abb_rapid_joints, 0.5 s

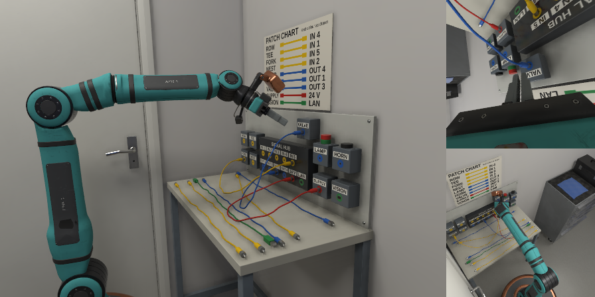R joints 12 -7 97 -33 42 43, 721 -222 304, 65 -51 -56, 63 78 2, 5. Camera 63 -1054 406, 45 88 -18, 89 -46 -3
MoveAbsJ [11.9,-6.7,96.7,-33.1,41.9,42.9], vmax, fine, tool0;
g_MoveTo 4.7;

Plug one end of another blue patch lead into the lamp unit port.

MoveAbsJ [24.1,-3.1,94.9,-33.7,38.8,43.4], vmax, fine, tool0;
g_MoveTo 7.4;
